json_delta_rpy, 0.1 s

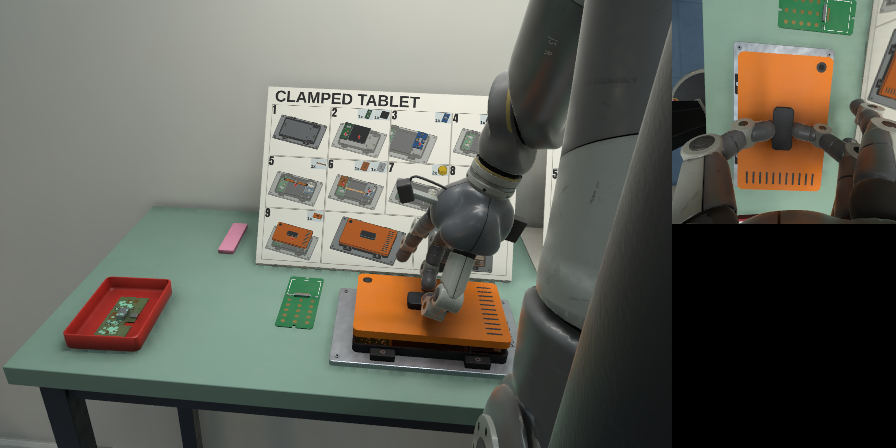R 436 -125 61, 18 26 -95, 89 -45 4, 20, tips 0 -24 159, 30 94 176, 0 19 160, -30 100 175. Base. Camera -76 219 476, 82 -33 -46, -37 -93 2

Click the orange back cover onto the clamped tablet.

{"arm": {"position": {"x": -0.1, "y": 0.0, "z": -4.0}, "grip": 0.03, "middle": {"middle_x": 0.0, "middle_y": 0.0, "middle_z": -1.0}, "ring": {"ring_x": 0.0, "ring_y": -1.1, "ring_z": 0.0}}}
